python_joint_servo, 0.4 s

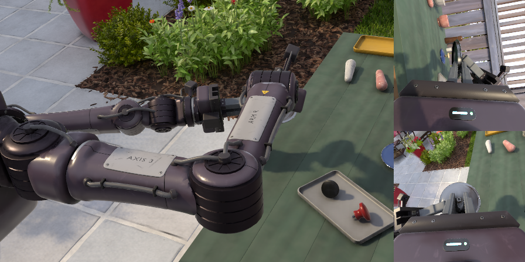R joints 90 86 -95 102 -30 8 -79, 608 -375 966, 74 36 -56, 26 -93 -26, 20. L joints 49 -9 -67 59 -1 3 -63, 589 -328 948, 46 -89 2, -21 -9 97, 8. Torso joints 654. Camera -381 -838 1662, 67 47 -57, 49 -86 -13
right.servo_j([1.577, 1.500, -1.657, 1.773, -0.529, 0.142, -1.373])
right.gripper.move(0.020)
left.servo_j([0.848, -0.149, -1.173, 1.038, -0.023, 0.055, -1.096])
left.gripper.move(0.008)
torso.move(0.654)

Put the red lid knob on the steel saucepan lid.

right.servo_j([1.594, 1.536, -1.635, 1.794, -0.568, 0.159, -1.375])
left.servo_j([0.849, -0.149, -1.172, 1.039, -0.022, 0.056, -1.096])
left.gripper.move(0.000)
